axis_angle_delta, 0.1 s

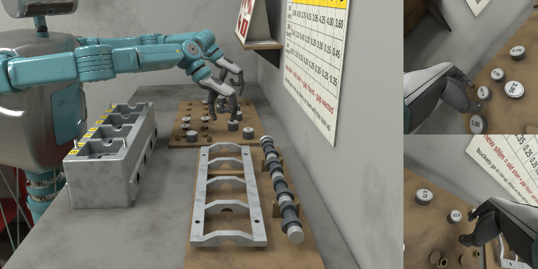R 710 -67 65, 1 -1 -100, 97 -23 1, 26, tips 15 18 124, 15 73 125, 6 44 74. L 722 214 70, 2 0 -100, -100 5 -2, 30, tips 16 -15 124, 15 -75 125, 6 -44 74. Base. Camera 803 -1099 430, -15 92 -38, 99 14 -4

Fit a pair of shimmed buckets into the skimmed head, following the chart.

right position: 1.8 1.3 0.3; rotation: 0.06 -0.04 1.00 7.5; gripper: 2.8; thumb: 0.0 0.0 0.0; index: 0.0 0.3 0.0; middle: 0.0 0.0 0.1
left position: 0.0 0.0 0.0; gripper: 2.7; thumb: 0.0 -0.2 0.0; index: 0.0 0.1 0.0; middle: 0.1 0.0 0.0
base: 0.0 0.0 0.0
